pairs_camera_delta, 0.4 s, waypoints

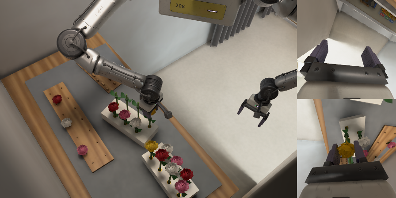R 9 49 1252, -2 53 85, -61 67 -43, 40. L 470 83 1351, -23 73 65, -79 -53 31, 94. Base. Camera 2131, 2 -54 -84

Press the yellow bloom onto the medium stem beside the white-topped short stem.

R: position x=+0 y=+8 z=+16 rotation rx=-0.1 ry=+0.1 rz=+0.0 grip=-4 | L: position x=+0 y=+0 z=+0 | base forward=+0 left=+0 turn_left=+0.0
